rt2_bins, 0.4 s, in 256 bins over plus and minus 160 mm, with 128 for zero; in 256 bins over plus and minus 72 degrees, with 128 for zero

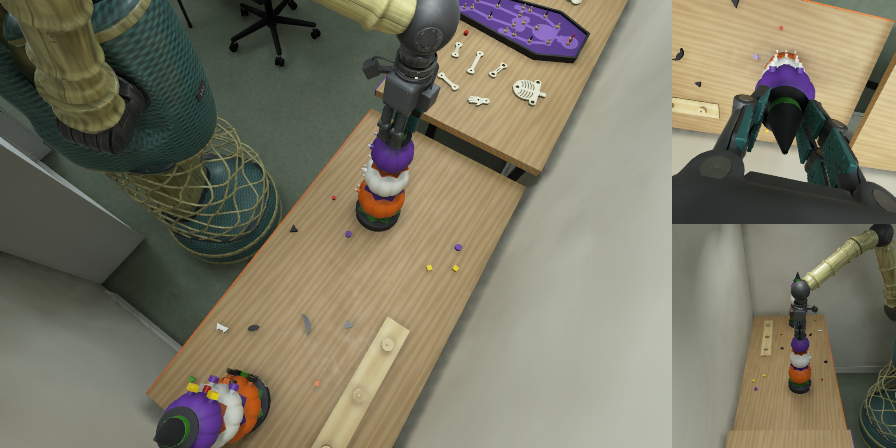R 748 -202 399, 0 0 -100, 52 85 -1, 43. Base. Camera 694 -649 947, -7 38 -92, 99 15 -1

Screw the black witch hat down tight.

0 128 128 128 128 128 206 157 128 128 128
